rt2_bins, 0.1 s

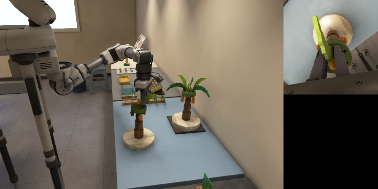R 587 -312 240, 2 -2 -100, -71 -70 0, 14. Base. Camera 204 -1087 674, 39 82 -41, 90 -43 0

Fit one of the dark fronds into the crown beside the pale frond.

0 128 128 138 128 128 128 220 128 128 128
